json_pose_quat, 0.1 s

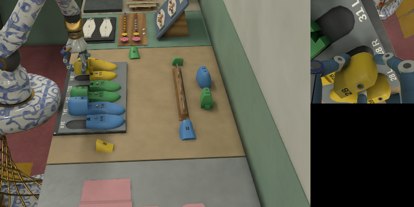R 291 235 63, 2 -2 -100, -52 85 -3, 47, tips 0 -32 146, 27 15 146, -28 16 146. Base. Camera 586 -1558 1078, 1 83 -56, 100 -3 -2
{"arm": {"position": [0.291, 0.235, 0.063], "rotation": [0.005, -0.271, 0.962, -0.013], "gripper": 0.047, "thumb": [0.000, -0.032, 0.146], "index": [0.027, 0.015, 0.146], "middle": [-0.028, 0.016, 0.146]}, "base": [0.000, 0.000, 0.000]}

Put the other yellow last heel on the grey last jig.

{"arm": {"position": [0.291, 0.236, 0.056], "rotation": [0.004, -0.267, 0.964, -0.005], "gripper": 0.032, "thumb": [0.000, -0.017, 0.141], "index": [0.013, 0.005, 0.141], "middle": [-0.012, 0.002, 0.139]}}
